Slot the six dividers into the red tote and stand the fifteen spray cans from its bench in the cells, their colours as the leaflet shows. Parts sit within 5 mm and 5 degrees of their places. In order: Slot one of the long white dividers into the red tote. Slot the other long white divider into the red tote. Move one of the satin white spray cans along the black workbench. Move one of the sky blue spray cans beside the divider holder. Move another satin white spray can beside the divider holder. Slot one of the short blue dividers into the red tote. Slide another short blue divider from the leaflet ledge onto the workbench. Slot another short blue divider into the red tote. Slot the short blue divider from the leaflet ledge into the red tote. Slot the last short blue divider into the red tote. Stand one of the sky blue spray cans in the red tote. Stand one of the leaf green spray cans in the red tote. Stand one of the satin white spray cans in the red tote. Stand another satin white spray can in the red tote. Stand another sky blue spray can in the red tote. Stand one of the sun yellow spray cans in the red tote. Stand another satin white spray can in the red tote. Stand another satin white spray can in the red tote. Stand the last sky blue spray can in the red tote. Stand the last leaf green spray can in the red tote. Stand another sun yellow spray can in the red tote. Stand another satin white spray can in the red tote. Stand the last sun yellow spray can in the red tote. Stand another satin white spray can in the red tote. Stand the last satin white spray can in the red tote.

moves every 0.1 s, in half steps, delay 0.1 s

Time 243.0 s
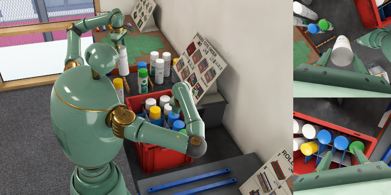C540 R547749498504599514570507429066e546710419 L465712609507600502456506410063e396684624

R563490409486532508500 L549492401501502498500e574478497
R563492409488532509500 L549494401e579478493
R562492411489532507500 L551496402500500496500
R555492423490528506500 L551496402
R540494440490520506500 L551496402501502498500
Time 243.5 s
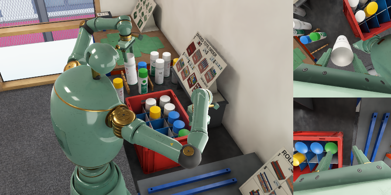C540 R563747475499600504547503412066e539708407 L478711583510599503456507411063e418679622

R524498463494512503500 L551496402501502498500
R509500485 L551496402500502496500
L551496402
R498498499498500499500 L551496402500500496500
L551496402
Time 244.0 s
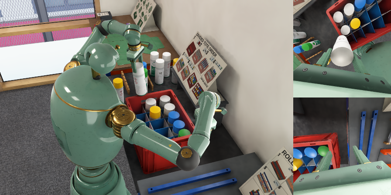C540 R566746470498600500542501409066e538708406 L492711557512599504455509411063e443674609

L551496402502502497500
L551496402
L552496401500502496500
L551496402
L549494406500500496500e554500416
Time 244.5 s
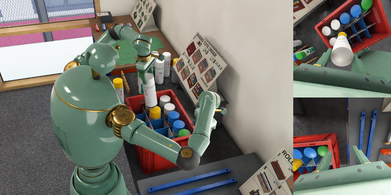C540 R566746470498600500542501409066e538708406 L506711530514599504454510412063e461671588

L540496424500500496500e541500427
L528496445500500496500
R499498502 L516496470
L504498489
L501500498
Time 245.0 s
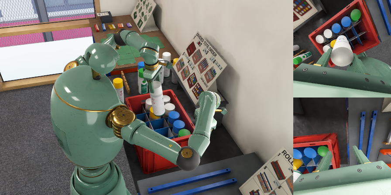C540 R567746470498600500542501409066e538708406 L512711517516599505454512412063e468671576

hold
hold
L498500499
L501514498500502500500
L502534497
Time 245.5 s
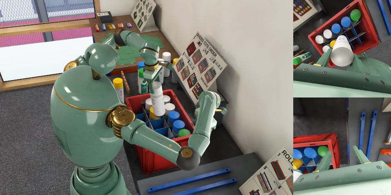C540 R567746470498600500542501409066e538708406 L513712517516599504454511412063e468672576

L501550498
L498558499
L496562500
L497562501
L500558500499500502500
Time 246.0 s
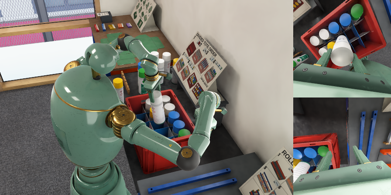C540 R567746470498600500542501409066e538708406 L513729517516599504453511412063e472682579

L503556502500500504500
L513562505498500511500
L525572508494500518500e520562498
L527580509493500519500e519566495
L524584507496500514500
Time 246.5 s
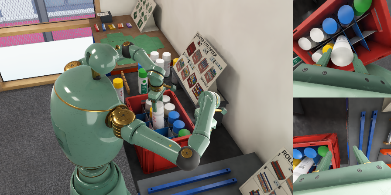C540 R567747470498600500542501409066e538708406 L518748519504600501453502412063e477696579

L511582504499500506500
L502580501499500502500
L497562501
L498540499
L498524499
